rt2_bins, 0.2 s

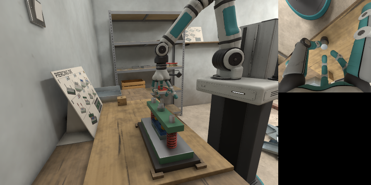R 391 -146 900, -1 0 -100, 97 -26 -1, 38, tips 0 -27 147, 113 -37 129, 16 22 147, -16 22 147, -110 -36 132. Base. Camera 795 458 1112, -38 -89 -26, -91 41 -6

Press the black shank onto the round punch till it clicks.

0 128 128 128 128 128 128 194 128 128 128 128 128 128 128 128 128 128 128 128 128 128 128 128 128 128
